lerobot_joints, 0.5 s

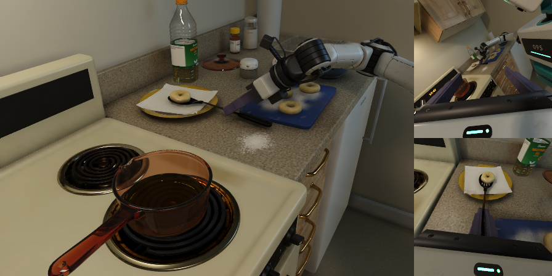R joints 133 89 -118 122 -130 89 76, 469 -539 30, 56 -53 -65, -71 -70 -4, 8. L joints 50 33 1 115 -62 85 -42, 371 100 207, 1 -99 -14, -91 5 -41, 128. Torso joints 213. Camera 671 249 412, -15 -85 -50, -98 19 -3
{"right_j1.pos": 133.3, "right_j2.pos": 89.2, "right_j3.pos": -118.2, "right_j4.pos": 122.5, "right_j5.pos": -129.6, "right_j6.pos": 88.6, "right_j7.pos": 75.8, "right_grip.pos": 6, "left_j1.pos": 49.7, "left_j2.pos": 33.2, "left_j3.pos": 1.2, "left_j4.pos": 115.4, "left_j5.pos": -62.1, "left_j6.pos": 84.9, "left_j7.pos": -42.3, "left_grip.pos": 100, "t1.pos": 212.7}

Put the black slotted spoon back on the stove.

{"right_j1.pos": 138.3, "right_j2.pos": 92.7, "right_j3.pos": -110.6, "right_j4.pos": 111.3, "right_j5.pos": -111.7, "right_j6.pos": 85.5, "right_j7.pos": 65.9, "right_grip.pos": 0, "left_j1.pos": 49.7, "left_j2.pos": 33.3, "left_j3.pos": 1.2, "left_j4.pos": 115.4, "left_j5.pos": -62.1, "left_j6.pos": 84.9, "left_j7.pos": -42.3, "left_grip.pos": 100, "t1.pos": 212.7}
